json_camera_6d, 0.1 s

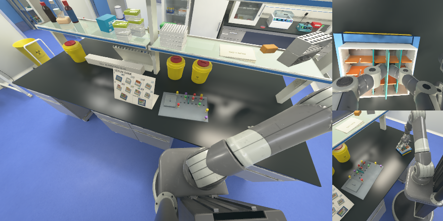R 699 211 821, -10 48 87, -75 -62 25, 0, tips 0 -12 175, 30 98 176, 0 9 178, -30 102 174. Base. Camera 891, 0 -55 -83
{"arm": {"position": [0.699, 0.211, 0.821], "rotation": [-0.657, 0.625, -0.421, -0.747, -0.615, 0.253], "gripper": 0.000, "thumb": [0.000, -0.012, 0.175], "index": [0.030, 0.098, 0.176], "middle": [0.000, 0.009, 0.178], "ring": [-0.030, 0.102, 0.174]}, "base": [0.000, 0.000, 0.000]}

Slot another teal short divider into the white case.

{"arm": {"position": [0.699, 0.212, 0.821], "rotation": [-0.657, 0.628, -0.417, -0.748, -0.612, 0.258], "gripper": 0.001, "thumb": [0.000, -0.014, 0.175], "index": [0.030, 0.098, 0.176], "middle": [0.000, 0.011, 0.178], "ring": [-0.030, 0.106, 0.172]}, "base": [0.000, 0.000, -0.001]}
